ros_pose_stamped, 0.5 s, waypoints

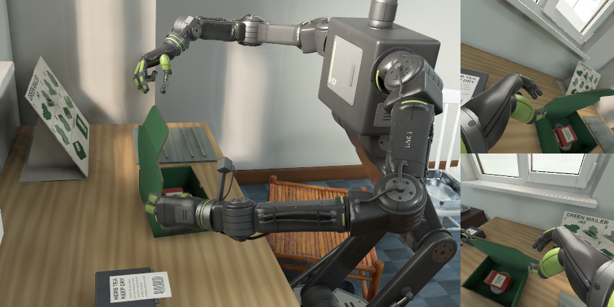R 568 -182 297, 4 58 -81, 99 9 11, 33, tips 15 23 124, 24 70 126, 7 71 125, -10 40 66, -21 39 60. L 577 198 166, 8 -93 -36, -100 -9 0, 28, tips 15 -25 125, 24 -68 125, 6 -69 126, -10 -40 66, -21 -39 60. Base. Camera 699 1161 739, -24 -87 -42, -97 23 7
right_pose: {position: {x: 0.5678, y: -0.1821, z: 0.2974}, orientation: {x: -0.631, y: -0.712, z: -0.243, w: 0.189}}
right_gripper: {position: 0.0326}
right_thumb: {thumb_x: 0.0149, thumb_y: 0.0230, thumb_z: 0.1245}
right_index: {index_x: 0.0239, index_y: 0.0702, index_z: 0.1258}
right_middle: {middle_x: 0.0066, middle_y: 0.0709, middle_z: 0.1252}
right_ring: {ring_x: -0.0100, ring_y: 0.0401, ring_z: 0.0661}
right_little: {little_x: -0.0215, little_y: 0.0387, little_z: 0.0598}
left_pose: {position: {x: 0.5771, y: 0.1977, z: 0.1663}, orientation: {x: 0.607, y: -0.556, z: 0.418, w: 0.384}}
left_gripper: {position: 0.0281}
left_thumb: {thumb_x: 0.0150, thumb_y: -0.0253, thumb_z: 0.1248}
left_index: {index_x: 0.0237, index_y: -0.0682, index_z: 0.1252}
left_middle: {middle_x: 0.0063, middle_y: -0.0686, middle_z: 0.1257}
left_ring: {ring_x: -0.0099, ring_y: -0.0403, ring_z: 0.0661}
left_little: {little_x: -0.0211, little_y: -0.0389, little_z: 0.0598}
base: {forward: 0.0000, left: 0.0000, turn_left: 0.000}

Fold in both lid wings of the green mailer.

right_pose: {position: {x: 0.5852, y: -0.2362, z: 0.2346}, orientation: {x: -0.587, y: -0.642, z: -0.335, w: 0.364}}
right_thumb: {thumb_x: 0.0148, thumb_y: 0.0223, thumb_z: 0.1245}
right_index: {index_x: 0.0240, index_y: 0.0701, index_z: 0.1258}
right_ring: {ring_x: -0.0101, ring_y: 0.0402, ring_z: 0.0656}
right_little: {little_x: -0.0213, little_y: 0.0387, little_z: 0.0598}
left_pose: {position: {x: 0.5775, y: 0.1968, z: 0.1660}, orientation: {x: 0.607, y: -0.557, z: 0.419, w: 0.383}}
left_gripper: {position: 0.0285}
left_thumb: {thumb_x: 0.0151, thumb_y: -0.0252, thumb_z: 0.1248}
left_index: {index_x: 0.0237, index_y: -0.0688, index_z: 0.1259}
left_middle: {middle_x: 0.0063, middle_y: -0.0687, middle_z: 0.1257}
left_ring: {ring_x: -0.0100, ring_y: -0.0403, ring_z: 0.0656}
left_little: {little_x: -0.0209, little_y: -0.0388, little_z: 0.0599}
